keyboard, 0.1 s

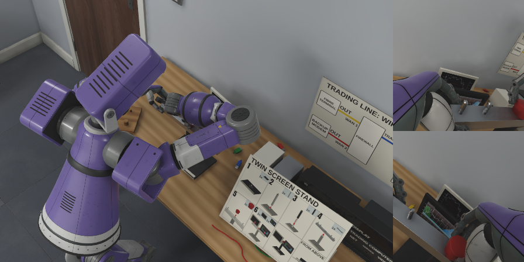R 15 1305 1130, -1 100 0, 65 1 76, 26, tips 4 28 122, 27 69 125, 7 70 124, -10 42 57. L -88 1337 1236, 59 58 -57, -69 0 -72, 28, tips 15 -26 124, 21 -68 125, 4 -69 125, -12 -63 121. Base. Camera 2320, 2 77 64, 100 -3 0

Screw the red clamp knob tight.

R> e9 x26 thumb 1 0 0 middle 0 2 0 L> x15
